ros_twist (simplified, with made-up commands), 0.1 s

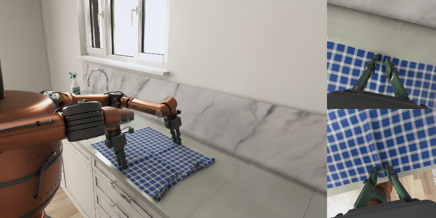R 460 141 934, 16 14 -98, 68 -73 1, 28. L 754 416 935, 24 20 -95, 64 -76 0, 27. Camera 644 -746 1524, 1 95 -31, 100 0 5

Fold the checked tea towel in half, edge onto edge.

right_twist: {linear: {x: 0.001, y: 0.003, z: -0.007}, angular: {x: 0.00, y: 0.00, z: 0.00}}
right_gripper: {position: 0.020}
left_twist: {linear: {x: 0.000, y: 0.003, z: -0.003}, angular: {x: 0.02, y: -0.02, z: -0.03}}
left_gripper: {position: 0.019}
